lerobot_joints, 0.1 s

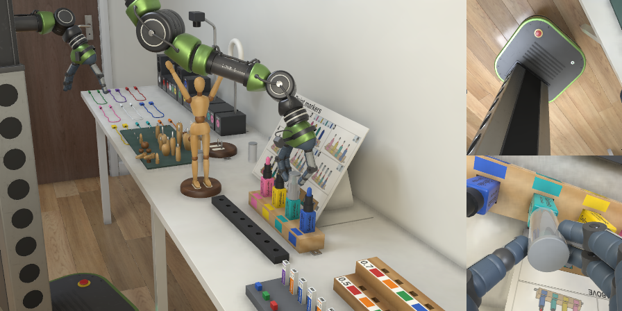R joints 56 30 45 -22 -44 -142, 393 -726 153, 0 7 -100, -13 99 7, 22, tips 0 -19 145, 12 20 146, -12 20 146. L joints -1 -43 132 34 -67 119, 236 159 244, 0 0 -100, 57 -82 0, 126, tips 0 75 145, 12 -74 147, -12 -74 147. Torso joints 828. Base. Camera -569 -1673 697, 59 73 -34, 78 -62 1
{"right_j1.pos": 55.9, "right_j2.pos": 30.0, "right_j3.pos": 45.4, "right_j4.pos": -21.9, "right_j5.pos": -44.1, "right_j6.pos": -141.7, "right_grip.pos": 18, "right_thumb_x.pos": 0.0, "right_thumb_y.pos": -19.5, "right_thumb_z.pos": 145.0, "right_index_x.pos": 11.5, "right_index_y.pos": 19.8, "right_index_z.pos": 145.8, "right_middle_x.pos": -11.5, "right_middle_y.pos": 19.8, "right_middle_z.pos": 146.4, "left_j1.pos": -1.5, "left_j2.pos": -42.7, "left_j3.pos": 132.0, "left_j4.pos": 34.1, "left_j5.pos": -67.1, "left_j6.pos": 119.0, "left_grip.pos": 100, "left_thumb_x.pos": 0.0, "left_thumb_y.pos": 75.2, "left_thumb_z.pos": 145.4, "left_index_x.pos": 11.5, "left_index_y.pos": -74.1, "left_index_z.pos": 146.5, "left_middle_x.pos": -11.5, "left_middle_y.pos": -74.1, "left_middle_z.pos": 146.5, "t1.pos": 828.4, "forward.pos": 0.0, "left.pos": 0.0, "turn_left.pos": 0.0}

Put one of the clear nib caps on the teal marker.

{"right_j1.pos": 55.9, "right_j2.pos": 30.2, "right_j3.pos": 44.7, "right_j4.pos": -22.0, "right_j5.pos": -43.7, "right_j6.pos": -141.6, "right_grip.pos": 6, "right_thumb_x.pos": 0.0, "right_thumb_y.pos": -12.4, "right_thumb_z.pos": 142.9, "right_index_x.pos": 11.5, "right_index_y.pos": 14.5, "right_index_z.pos": 144.7, "right_middle_x.pos": -11.5, "right_middle_y.pos": 13.2, "right_middle_z.pos": 144.5, "left_j1.pos": -1.7, "left_j2.pos": -42.7, "left_j3.pos": 132.0, "left_j4.pos": 33.9, "left_j5.pos": -67.0, "left_j6.pos": 119.3, "left_grip.pos": 100, "left_thumb_x.pos": 0.0, "left_thumb_y.pos": 75.2, "left_thumb_z.pos": 145.4, "left_index_x.pos": 11.5, "left_index_y.pos": -74.1, "left_index_z.pos": 146.5, "left_middle_x.pos": -11.5, "left_middle_y.pos": -74.1, "left_middle_z.pos": 146.5, "t1.pos": 828.3, "forward.pos": -0.1, "left.pos": -0.1, "turn_left.pos": 0.0}
